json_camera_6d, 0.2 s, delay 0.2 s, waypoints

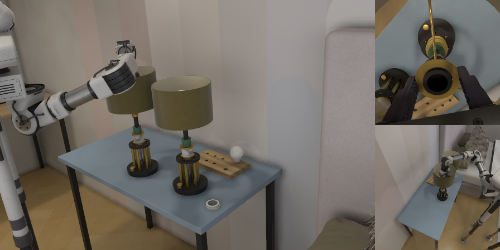R -243 -113 1635, 10 93 36, -28 -32 90, 55. Base. Camera 802, -8 -93 -35
{"arm": {"position": [-0.243, -0.113, 1.635], "rotation": [-0.956, 0.191, -0.223, -0.276, -0.325, 0.905], "gripper": 0.055}, "base": [0.000, 0.000, 0.000]}

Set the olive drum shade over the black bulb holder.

{"arm": {"position": [-0.242, -0.095, 1.642], "rotation": [-0.956, 0.191, -0.224, -0.277, -0.326, 0.904], "gripper": 0.045}, "base": [0.000, 0.000, 0.001]}
